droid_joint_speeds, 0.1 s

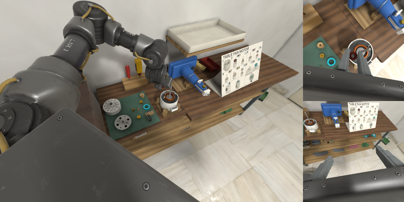R joints 7 82 28 139 -67 2 -93, 450 -379 440, 72 42 -56, 66 -66 35, 110. L joints 99 36 -113 116 -68 -34 -5, 577 259 221, 54 7 -84, 12 -99 0, 20. Torso joints 830. Base. Head 33 52. Camera 114 40 719, 52 34 -79, 54 -84 0

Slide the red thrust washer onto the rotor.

[0.01, 0.05, -0.04, 0.02, 0.05, -0.02, 0.03, 0.00, -0.04, -0.24, 0.08, -0.38, -0.04, 0.18, 0.03, 0.86, -0.001, 0.000, 0.000, 0.00, 0.00, 0.00]
